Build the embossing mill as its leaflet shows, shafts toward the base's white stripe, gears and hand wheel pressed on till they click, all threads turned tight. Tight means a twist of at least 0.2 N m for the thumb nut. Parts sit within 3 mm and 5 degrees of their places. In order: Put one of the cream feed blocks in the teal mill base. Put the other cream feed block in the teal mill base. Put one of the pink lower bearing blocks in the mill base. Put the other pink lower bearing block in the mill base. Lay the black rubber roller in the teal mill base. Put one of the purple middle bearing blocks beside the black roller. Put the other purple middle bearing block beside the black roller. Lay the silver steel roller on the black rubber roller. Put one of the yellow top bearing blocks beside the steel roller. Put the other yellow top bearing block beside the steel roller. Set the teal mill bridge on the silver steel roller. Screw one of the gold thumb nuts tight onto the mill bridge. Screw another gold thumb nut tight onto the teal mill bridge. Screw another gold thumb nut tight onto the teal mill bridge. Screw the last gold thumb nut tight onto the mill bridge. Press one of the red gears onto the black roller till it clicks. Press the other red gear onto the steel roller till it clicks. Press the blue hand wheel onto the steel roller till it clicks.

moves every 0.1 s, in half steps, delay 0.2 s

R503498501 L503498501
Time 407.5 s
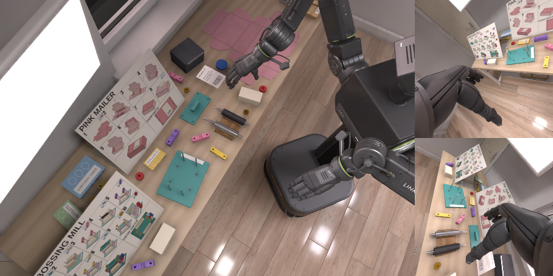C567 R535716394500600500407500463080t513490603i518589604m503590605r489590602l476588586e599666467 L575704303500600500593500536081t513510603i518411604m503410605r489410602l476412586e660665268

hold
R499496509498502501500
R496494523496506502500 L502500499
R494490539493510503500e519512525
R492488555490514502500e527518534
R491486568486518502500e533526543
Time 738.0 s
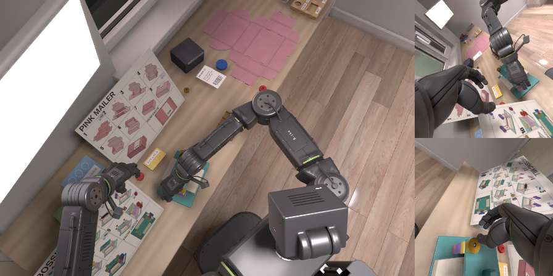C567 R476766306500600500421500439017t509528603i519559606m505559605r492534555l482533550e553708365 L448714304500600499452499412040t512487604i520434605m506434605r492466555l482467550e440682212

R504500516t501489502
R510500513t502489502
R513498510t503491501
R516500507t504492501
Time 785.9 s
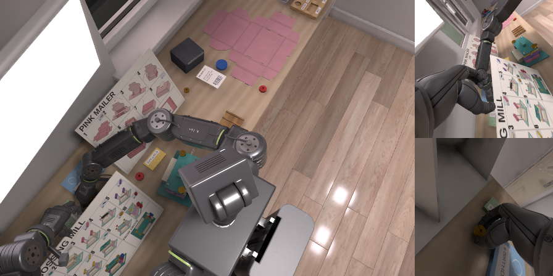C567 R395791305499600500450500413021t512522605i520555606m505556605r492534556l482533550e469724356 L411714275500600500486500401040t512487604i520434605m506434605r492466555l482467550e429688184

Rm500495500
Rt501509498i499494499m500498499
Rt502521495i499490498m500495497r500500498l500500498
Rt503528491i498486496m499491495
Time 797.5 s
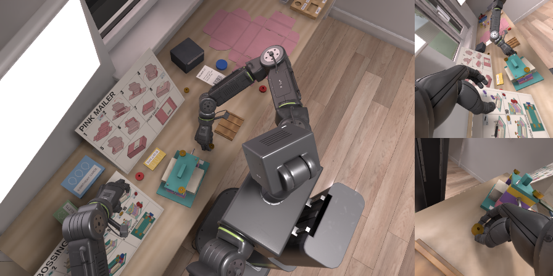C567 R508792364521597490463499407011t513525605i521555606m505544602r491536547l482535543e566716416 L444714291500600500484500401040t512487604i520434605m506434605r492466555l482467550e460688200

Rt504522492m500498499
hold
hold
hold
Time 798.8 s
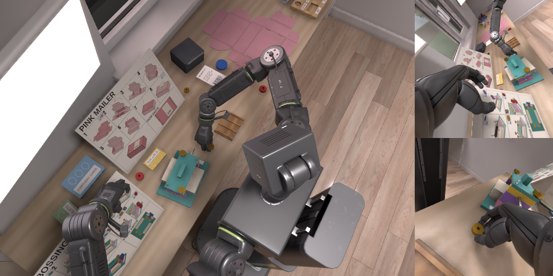C567 R508792364521597491463499407014t513524605i521558607m504545601r491536547l482535543e566716416 L444714291500600500484500401040t512487604i520434605m506434605r492466555l482467550e460688200

Rt499487499i499506499m501515503r500499503l500499503
Rt499489499r500499505
Rt499496499m501506501r500499504l501498504
Rt500502500i500499500m500506501r500499504
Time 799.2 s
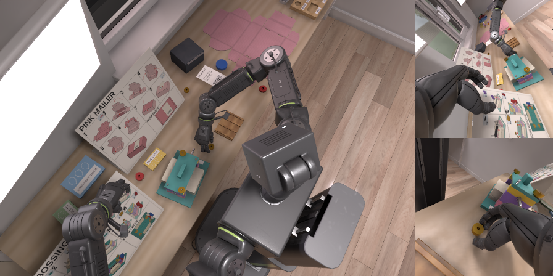C567 R508792364521597491463499407034t513514605i520564606m505558604r491535550l481535545e566716416 L444714291500600500484500401040t512487604i520434605m506434605r492466555l482467550e460688200

Rt500504501m500506502r500500502
Rl500500502
Rm500505502r500500501
Rt500501500
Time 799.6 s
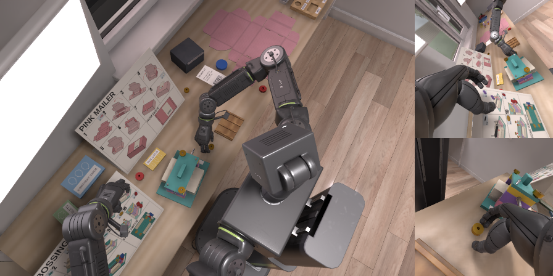C567 R508792364521597490463499407038t513512604i520564605m505562604r491534555l482533549e566716416 L444714291500600500484500401040t512487604i520434605m506434605r492466555l482467550e460688200

Rm500505502
Rm500506502
R501498497t500499500i500502500m500507501
R501480497m500508501
R502458499501500502500
R504442498504500509500m500499500
R508442499507500517500m500496499
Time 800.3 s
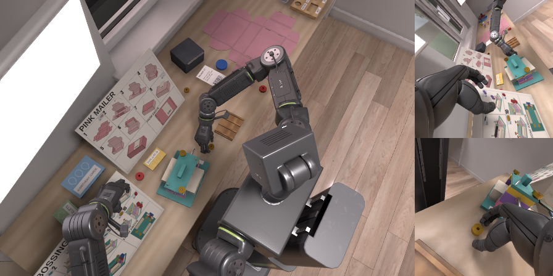C567 R508791364521597490463499407041t513514605i520565605m505569606r492534556l482533550e566716416 L444714291500600500484500401040t512487604i520434605m506434605r492466555l482467550e460688200

R513458495512500525500m500496499
R515476494514500529500
R513498495511500526500m500499500
R509514496507500517500
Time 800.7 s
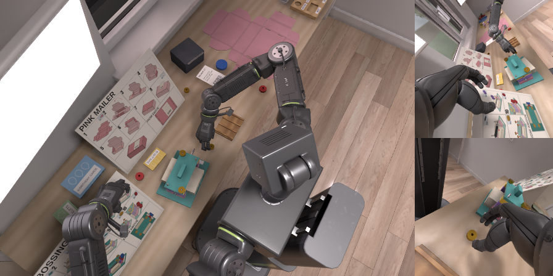C567 R509781364513599494463499407040t513513605i520566605m505567605r492534556l482533550e573712416 L444714291500600500484500401040t512487604i520434605m506434605r492466555l482467550e460688200

R506516498
R502508499502500504500
R502502499
hold
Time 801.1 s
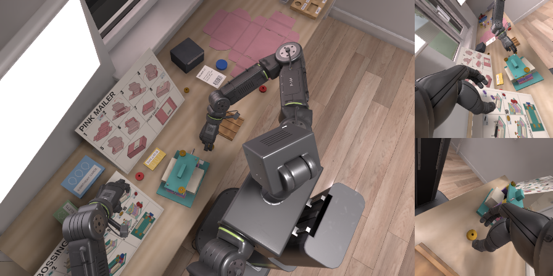C567 R510782364501600500463500407040t513513605i520566605m505566605r492534556l482533550e578712416 L444714291500600500484500401040t512487604i520434605m506434605r492466555l482467550e460688200

hold
hold
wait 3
R504512498
R503526497
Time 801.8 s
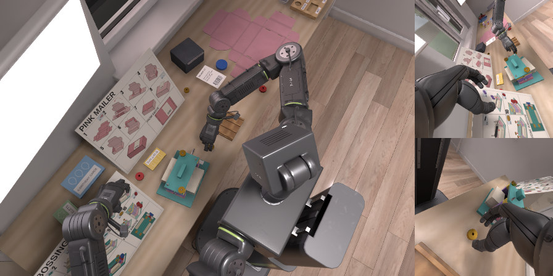C567 R510783364500600500463500407040t513513605i520566605m505566605r492534556l482533550e578712416 L444714291500600500484500401040t512487604i520434605m506434605r492466555l482467550e460688200

R503534497e487508501
R502534499e483504500
R502530499e485506500
R502526499
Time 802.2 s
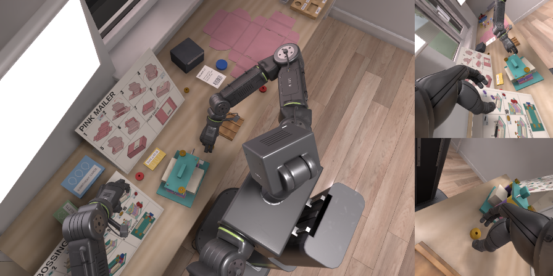C567 R510787363500600500463500407040t513513605i520566605m505566605r492534556l482533550e577713416 L444714291500600500484500401040t512487604i520434605m506434605r492466555l482467550e460688200

R502516499
R502508499
hold
hold
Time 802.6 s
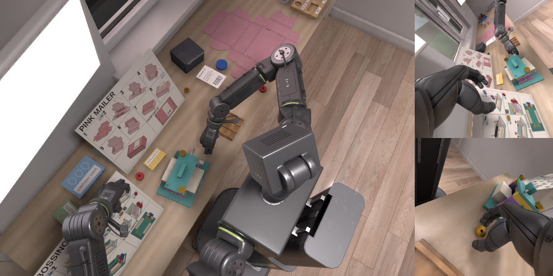C567 R510791363500600500463500407040t513513605i520566605m505566605r492534556l482533550e575715416 L444714291500600500484500401040t512487604i520434605m506434605r492466555l482467550e460688200

hold
Rt500505500i500495500m500495500
hold
Rt500505500i500495500m500495500
Rt500504500i500494500m500495500
Rt500504500i500494500m500495500
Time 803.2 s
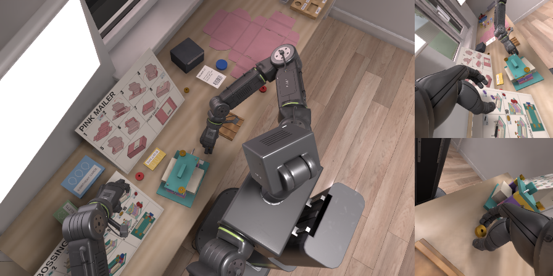C567 R510792363500600500463500407033t513516605i520562605m505562605r492534556l482533550e575715416 L444714291500600500484500401040t512487604i520434605m506434605r492466555l482467550e460688200

Rt500504500i500494500m500495500
Rt500505500i500494500m500495500
Rt500505500i500494500m500495500
Rt500500499i500499500m500495500
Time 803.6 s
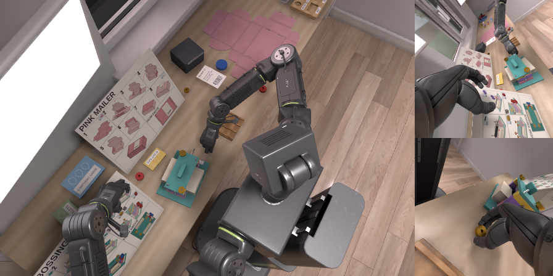C567 R510792363500600500463500407022t513521605i520556606m505556605r492534556l482533550e575715416 L444714291500600500484500401040t512487604i520434605m506434605r492466555l482467550e460688200

Rt501507498i499496498m500498499
Rt502518495i498491497m500494497r500500498l501500498
Rt503526491i498488496m499491495
Rr500500497
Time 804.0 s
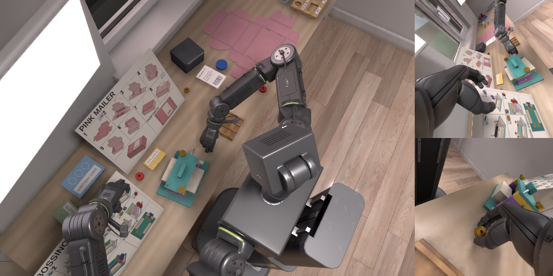C567 R510792363500600500463500407019t513521605i520553606m505553606r492534556l482533550e575715416 L444714291500600500484500401040t512487604i520434605m506434605r492466555l482467550e460688200

Rt502524491i498486495m499490495l501500498
Ri497485495r500500498
Rr500500498l500500498
Rt503525491m500490496r500500498l500500498
